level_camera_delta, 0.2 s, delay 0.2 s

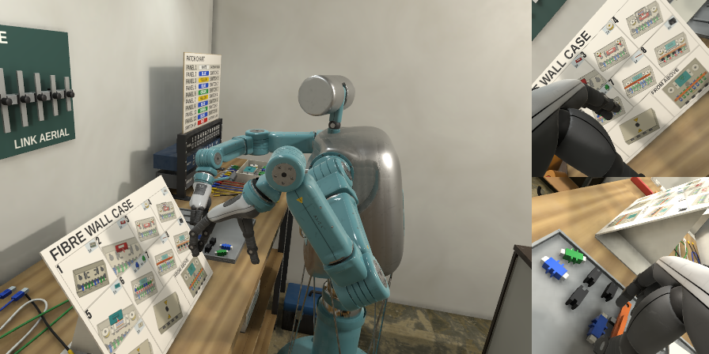R -164 521 1073, 0 100 0, -20 0 -98, 29, tips 15 16 124, 15 77 125, 6 44 74. L -49 375 665, 0 100 0, 98 0 -22, 96, tips 15 12 123, 21 -106 124, 4 -106 125. Base. Camera 574, 2 30 95, 100 -8 0

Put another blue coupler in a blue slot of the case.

R500520500500500500499t500500500i499500500m500500500 L500500500
